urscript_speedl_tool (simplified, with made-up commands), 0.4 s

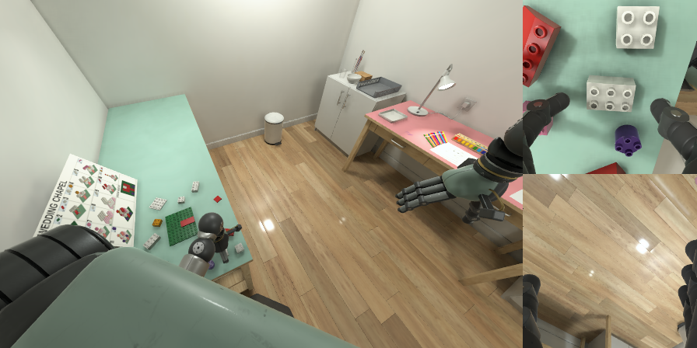R 447 400 226, 0 100 0, -94 0 34, 126, tips 0 -75 145, 23 74 147, 0 74 147, -23 74 147. L -163 758 242, -1 100 0, 43 0 -90, 74, tips 0 47 145, 23 -103 129, 0 -45 147, -23 -99 132. Base. Head 20 49. Camera 799, 0 75 66, 100 0 0

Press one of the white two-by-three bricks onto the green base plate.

right: speedl(in_tool([0.000, 0.000, 0.000, 0.00, 0.00, 0.00]), a=5)
right: rq_move(0)
right: set_thumb([0.000, 0.000, 0.000])
right: set_index([0.000, 0.000, 0.000])
right: set_middle([0.000, 0.000, 0.000])
right: set_ring([0.000, 0.000, 0.000])
left: speedl(in_tool([0.001, 0.000, 0.034, -0.01, 0.00, 0.00]), a=5)
left: rq_move(162)
left: set_thumb([0.000, -0.032, 0.000])
left: set_index([0.000, 0.000, 0.000])
left: set_middle([0.000, 0.035, 0.000])
left: set_ring([0.000, 0.000, 0.000])
set_base([0.000, 0.000, 0.000])
set_head([0.00, 0.00])
